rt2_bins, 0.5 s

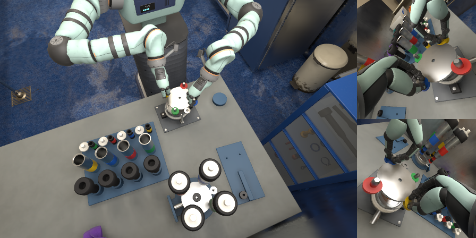R 529 -104 928, 0 1 -100, 98 -19 0, 3, tips 12 30 104, 20 45 105, 5 47 105. L 601 -14 927, 0 0 -100, -42 91 0, 3, tips 13 -30 104, 21 -45 105, 5 -46 106. Base. Camera 941 -194 1578, -40 13 -91, 36 93 -2

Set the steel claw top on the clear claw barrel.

0 123 119 117 128 129 107 255 128 128 128 128 128 128 128 128 128 131 113 117 127 128 108 255 128 128 128 128 128 128 128 128 128 128 128 128
